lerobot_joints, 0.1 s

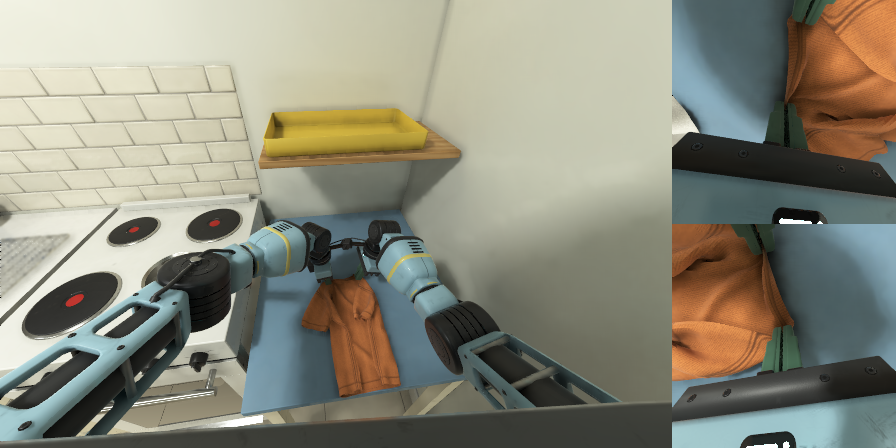R joints 54 -2 -18 47 28 -86 -83, 568 -104 823, 2 28 -96, 99 11 5, 1. L joints 79 -3 -100 37 90 -62 -44, 555 1 822, 4 -15 -99, -99 -10 -2, 3. Torso joints 514. Base. Head -3 40. Camera 101 -4 1448, 76 -4 -64, -5 -100 0
{"right_j1.pos": 54.0, "right_j2.pos": -1.6, "right_j3.pos": -18.3, "right_j4.pos": 47.0, "right_j5.pos": 27.6, "right_j6.pos": -86.5, "right_j7.pos": -82.9, "right_grip.pos": 1, "left_j1.pos": 78.6, "left_j2.pos": -2.9, "left_j3.pos": -99.7, "left_j4.pos": 37.2, "left_j5.pos": 90.0, "left_j6.pos": -61.8, "left_j7.pos": -43.9, "left_grip.pos": 3, "t1.pos": 514.0, "forward.pos": 0.0, "left.pos": 0.0, "turn_left.pos": 0.0, "pan.pos": -2.8, "tilt.pos": 40.1}

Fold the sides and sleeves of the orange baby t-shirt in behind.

{"right_j1.pos": 54.1, "right_j2.pos": -1.7, "right_j3.pos": -18.5, "right_j4.pos": 46.9, "right_j5.pos": 27.3, "right_j6.pos": -86.6, "right_j7.pos": -82.6, "right_grip.pos": 15, "left_j1.pos": 78.7, "left_j2.pos": -2.4, "left_j3.pos": -100.0, "left_j4.pos": 38.5, "left_j5.pos": 89.5, "left_j6.pos": -61.2, "left_j7.pos": -42.9, "left_grip.pos": 12, "t1.pos": 514.0, "forward.pos": 0.1, "left.pos": -0.1, "turn_left.pos": 0.0, "pan.pos": -2.7, "tilt.pos": 40.1}
